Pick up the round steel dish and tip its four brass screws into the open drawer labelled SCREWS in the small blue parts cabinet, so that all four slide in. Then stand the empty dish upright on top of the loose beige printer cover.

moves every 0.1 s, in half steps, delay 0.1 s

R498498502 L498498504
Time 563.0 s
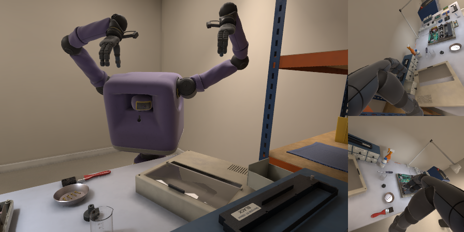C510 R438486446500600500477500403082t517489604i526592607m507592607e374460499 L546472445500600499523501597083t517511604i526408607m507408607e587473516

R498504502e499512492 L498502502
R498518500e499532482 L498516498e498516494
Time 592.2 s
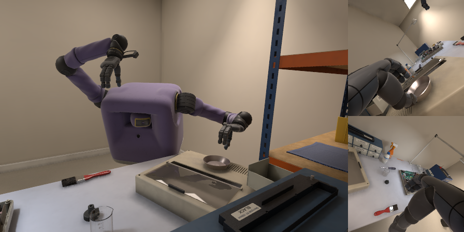C510 R437506447500600501477501403082t517489604i526592607m507592607e372485487 L553560440464581454550558564040t516488605i526432607m507432607e586556545

L505430512
L503448508504500498500
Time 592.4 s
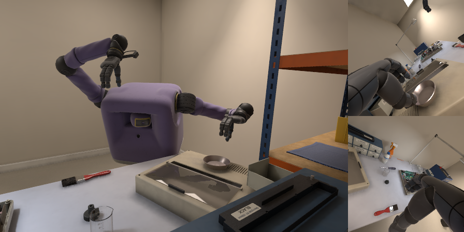C510 R437506446500600501477501403082t517489604i526592607m507592607e372485487 L554552442466583457552555565040t516488605i526432607m507432607e588552544

L502470506
hold
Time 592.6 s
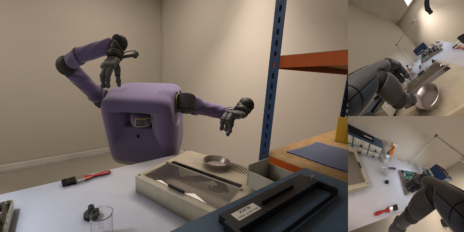C510 R437506446500600501477501403082t517489604i526592607m507592607e372485487 L554549442466584457552554566040t516488605i526432607m507432607e588550544

hold
L498498502
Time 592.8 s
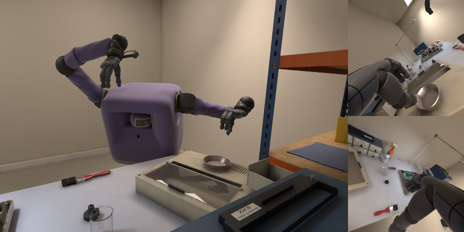C510 R437506446500600501477501403082t517489604i526592607m507592607e372485487 L554549442466584457552555566040t516488605i526432607m507432607e588550544

hold
hold
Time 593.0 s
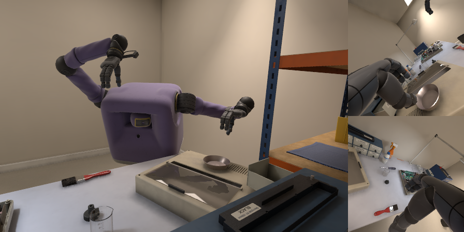C510 R437506446500600501477501403082t517489604i526592607m507592607e372485487 L554549442466584457552555566040t516488605i526432607m507432607e588550544

hold
hold
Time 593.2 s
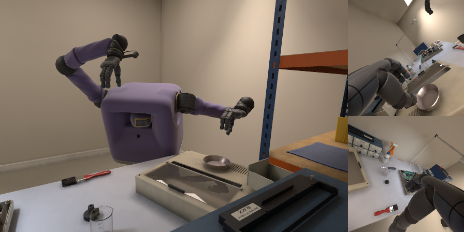C510 R437506446500600501477501403082t517489604i526592607m507592607e372485487 L554549442466584457552555566040t516488605i526432607m507432607e588550544

hold
hold
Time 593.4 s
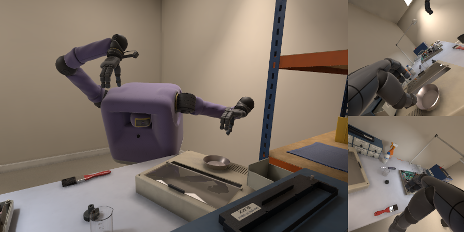C510 R437506446500600501477501403082t517489604i526592607m507592607e372485487 L554549442466584457552555566040t516488605i526432607m507432607e588550544

done
